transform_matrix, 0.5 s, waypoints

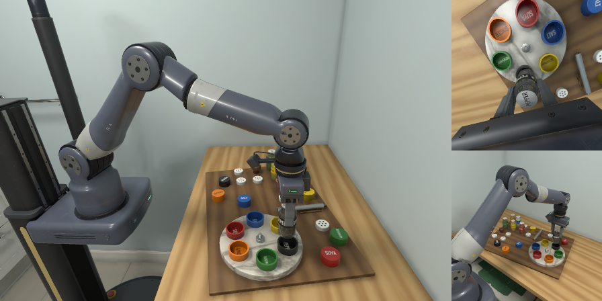R 630 -117 139, 1 0 -100, 0 100 0, 43. Base. Camera 550 -625 556, -11 90 -43, 99 9 -6
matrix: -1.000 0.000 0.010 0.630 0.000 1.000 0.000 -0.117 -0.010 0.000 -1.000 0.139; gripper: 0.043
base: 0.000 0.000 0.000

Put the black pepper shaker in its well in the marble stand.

matrix: -1.000 0.000 0.000 0.632 0.000 1.000 -0.001 -0.124 0.000 -0.001 -1.000 0.122; gripper: 0.038
base: 0.000 0.001 0.000
